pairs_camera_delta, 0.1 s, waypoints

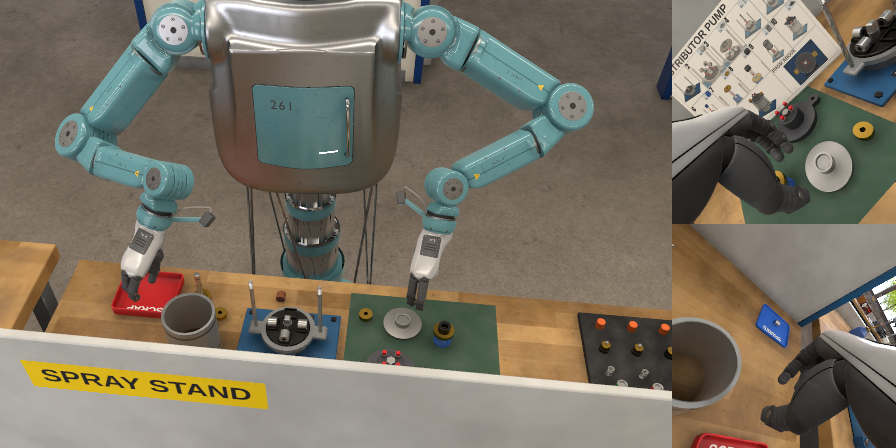R -365 119 1335, -16 64 76, -45 63 -63, 19, tips 15 23 124, 15 71 125, 7 43 74. L 167 134 1406, 0 70 71, 27 -69 68, 44, tips 15 -18 124, 24 -76 126, 6 -76 125. Base. Camera 1190, 1 -70 -71

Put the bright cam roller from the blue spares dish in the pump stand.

R: position x=+1 y=+0 z=+0 rotation rx=+0.2 ry=-0.7 rz=-0.2 thumb thumb_x=+0 thumb_y=+0 thumb_z=+0 index index_x=+0 index_y=+0 index_z=+1 middle middle_x=+0 middle_y=+0 middle_z=-1 | L: position x=+0 y=+0 z=+1 rotation rx=+0.0 ry=-0.2 rz=+0.3 thumb thumb_x=+0 thumb_y=+0 thumb_z=+0 index index_x=+0 index_y=+0 index_z=+0 middle middle_x=+0 middle_y=+0 middle_z=+0 | base forward=+13 left=-16 turn_left=+8.9
